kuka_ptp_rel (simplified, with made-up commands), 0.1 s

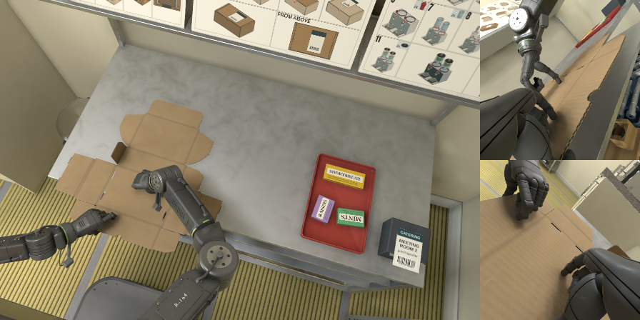R joints 63 29 -85 80 94 -49 -47, 505 -28 733, 0 0 -100, 4 100 0, 46, tips 13 0 104, 12 81 105, 5 37 63, -8 34 56, -18 33 50. L joints 7 47 -59 123 -15 -35 51, 373 59 711, 32 -24 -91, -73 55 -40, 28, tips 14 -11 91, 13 -67 91, 5 -37 62, -8 -34 55, -18 -33 50. Torso joints 650. Base. Camera 248 -393 1829, 38 9 -92, 28 -96 2

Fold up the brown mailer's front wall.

R: GRIP(31.4)
L: GRIP(28.3)
